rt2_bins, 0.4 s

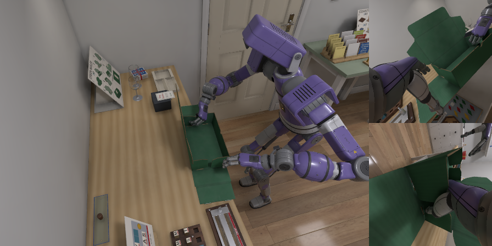R 500 -149 831, 69 -13 -71, 0 99 -17, 0, tips 16 41 124, 20 55 125, 5 51 124, -12 47 120. L 412 252 904, 37 -23 -90, -80 41 -43, 96, tips 15 12 123, 21 -106 124, 4 -106 125, -13 -106 122. Base. Camera 781 787 1820, -17 -68 -71, -97 26 -2

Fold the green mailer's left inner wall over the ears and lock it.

0 128 128 128 128 128 128 255 128 127 129 128 128 128 128 129 129 128 128 128 139 137 131 136 138 139 0 128 128 128 128 128 128 128 128 128 128 128 128 128 128 128
